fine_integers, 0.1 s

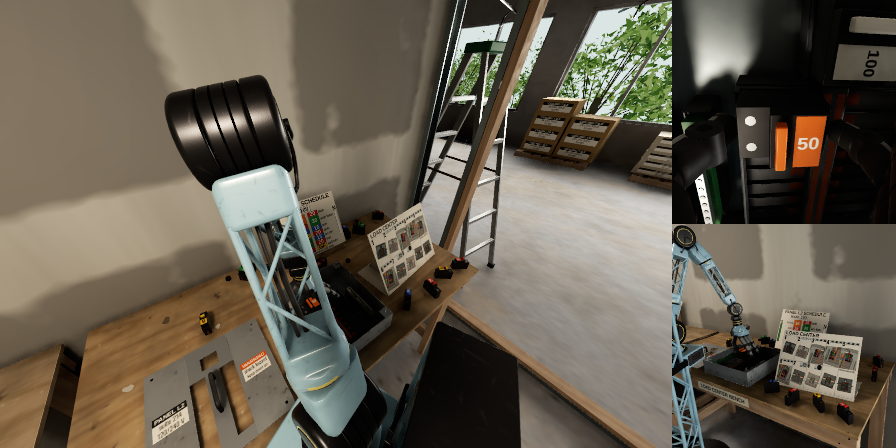R 358 -272 90, -4 -9 -99, -37 -92 10, 76, tips 0 -51 175, 30 104 173, 0 48 177, -30 106 171. Base. Camera -12 128 835, 44 -70 -56, -84 -53 0
35833,-27163,8952,29856,-5702,-392,7605,0,-5124,17504,3034,10352,17313,0,4810,17743,-3034,10601,17135,0,0,0

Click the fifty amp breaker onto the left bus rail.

35838,-27165,11642,29860,-5712,-399,9556,0,-6424,17504,3034,11352,16613,0,5811,17743,-3034,11901,16235,-9,0,-1
